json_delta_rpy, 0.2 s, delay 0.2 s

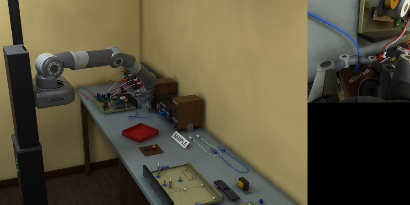R 769 391 849, 13 58 -80, 0 81 59, 0, tips 0 -13 159, 30 104 171, 0 9 160, -30 104 172. Base. Camera -302 -1992 1860, 40 84 -36, 90 -43 0

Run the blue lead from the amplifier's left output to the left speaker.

{"arm": {"position": {"x": 4.3, "y": -0.6, "z": 0.1}, "rotation": {"roll": 0.0, "pitch": -0.7, "yaw": -0.5}}}
